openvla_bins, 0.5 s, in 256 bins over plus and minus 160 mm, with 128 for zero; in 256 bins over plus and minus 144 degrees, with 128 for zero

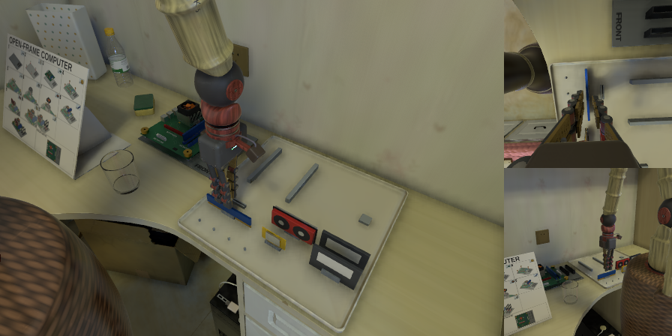R -56 60 702, -1 73 68, 60 -54 59, 18. Base. Camera 1379, 0 -73 -68

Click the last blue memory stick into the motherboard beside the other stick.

128 133 131 128 128 128 35 128 128 128
